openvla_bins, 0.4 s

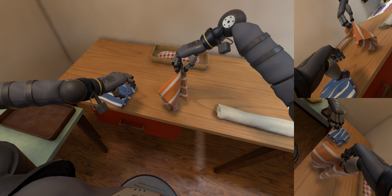R 149 -115 545, -1 62 79, -97 -20 15, 0, tips 18 44 122, 22 60 125, 4 59 125, -12 55 122, -27 56 109. L -83 -30 551, 29 32 90, -63 77 -7, 45, tips 15 -17 125, 21 -77 126, 4 -77 125, -13 -77 122, -27 -79 110. Base. Head 15 52. Camera 1408, 0 -62 -79

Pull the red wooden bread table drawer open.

128 128 128 128 128 128 0 128 128 128 128 128 128 128 128 128 128 128 128 128 128 128 128 128 128 128 128 128 120 128 128 128 128 128 128 128 128 128 128 128 128 128 128 128 77 128 128 128 128
